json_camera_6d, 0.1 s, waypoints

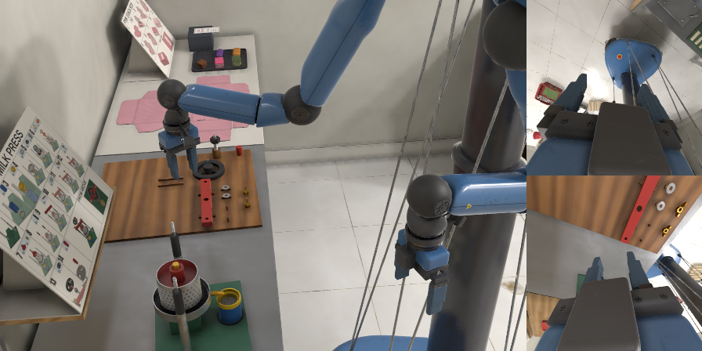R -212 -15 1651, 6 83 56, 80 -37 46, 46. L 297 219 1193, 5 82 57, -39 -50 77, 94. Base. Camera 1115, -5 -82 -57
{"right": {"position": [-0.212, -0.015, 1.651], "rotation": [-0.591, -0.426, 0.685, 0.805, -0.371, 0.464], "gripper": 0.046}, "left": {"position": [0.297, 0.219, 1.193], "rotation": [-0.918, 0.263, -0.297, -0.393, -0.504, 0.769], "gripper": 0.094}, "base": [0.000, 0.000, 0.000]}

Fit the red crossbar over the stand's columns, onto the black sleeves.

{"right": {"position": [-0.189, -0.008, 1.726], "rotation": [-0.382, -0.504, 0.775, 0.923, -0.256, 0.288], "gripper": 0.045}, "left": {"position": [0.297, 0.219, 1.192], "rotation": [-0.918, 0.263, -0.297, -0.393, -0.504, 0.769], "gripper": 0.094}, "base": [0.000, 0.000, 0.000]}
